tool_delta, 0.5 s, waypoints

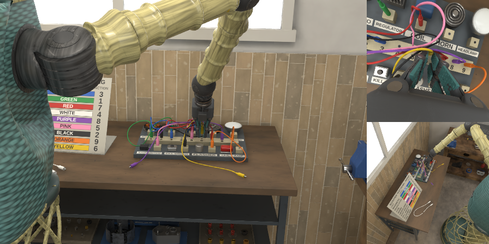R 84 691 1770, 2 92 40, 100 1 -6, 11. Base. Camera 775, 1 35 94, 100 -2 0

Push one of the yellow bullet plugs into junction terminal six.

R493501515500500500489 B500500500
